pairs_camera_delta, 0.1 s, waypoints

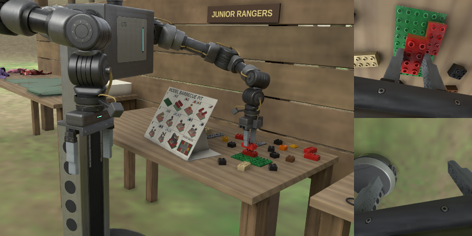R -196 97 812, -3 97 23, -43 20 -88, 110. L 324 111 1579, -3 97 24, 78 -12 61, 31. Base. Camera 541, 3 -97 -23

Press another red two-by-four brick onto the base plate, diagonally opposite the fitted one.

R: position x=+0 y=+1 z=+0 rotation rx=+0.0 ry=+0.2 rz=+0.0 | L: position x=+11 y=+26 z=-38 rotation rx=+0.1 ry=-3.4 rz=-0.8 grip=-30 | base forward=+0 left=+0 turn_left=+0.0
